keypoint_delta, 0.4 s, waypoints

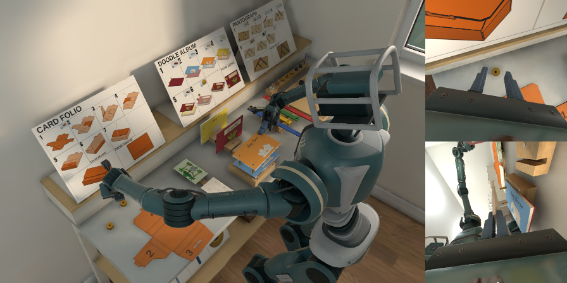R 208 1051 1146, -45 13 -88, 4 99 12, 5. L -338 1079 844, -15 89 43, 95 1 33, 38. Base. Camera 1156, 0 69 72, 100 -1 0

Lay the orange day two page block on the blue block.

R502505497500504500501494497 L500500500 B500500500
